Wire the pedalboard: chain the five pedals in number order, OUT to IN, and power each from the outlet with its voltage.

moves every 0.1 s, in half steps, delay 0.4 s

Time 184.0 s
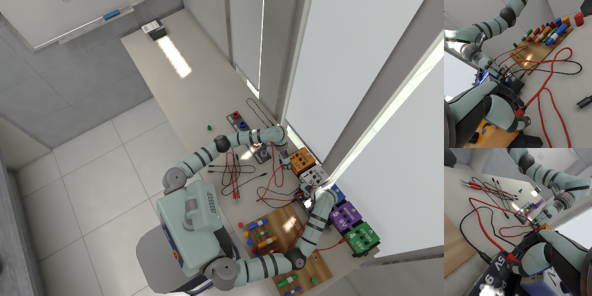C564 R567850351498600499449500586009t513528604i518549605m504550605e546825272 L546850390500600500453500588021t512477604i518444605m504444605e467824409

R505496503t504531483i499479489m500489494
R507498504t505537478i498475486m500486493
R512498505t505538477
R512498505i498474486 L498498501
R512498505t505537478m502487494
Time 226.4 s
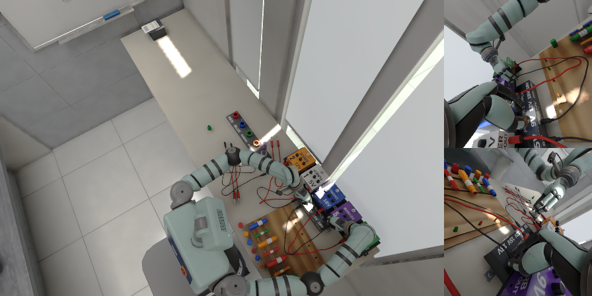C564 R596849311500600500436500577004t514533604i517549606m504550606e559815249 L562837339500600500417500556018t513476604i518446605m504445605e483814388

R493490496t500497500i500502500m500502500 L444482553498494501500
R493480496t500493500i500506499m500506499 L446482554498494501500
R490470494500502500500i501504499m500504499 L447484556501496502500
R485460492500510500500m500502499 L445482557501496502500
R480454489501520502500i501500500 L446482554501494502500
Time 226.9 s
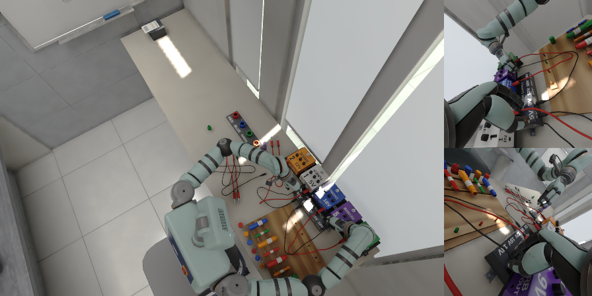C564 R595849311500600500436500577010t513530604i516552607m504553606e559815246 L550834352501600500414500551020t512477604i518445605m504444605e473814399

R477460485501538502500t499499501 L446482554500494500500
R475470484500554500500 L446484554500494500500
R474480482500562500500m499499500 L446482554501494502500
R474488480502564499500 L446482554501494502500
R472492481502564499500 L446484554500494500500
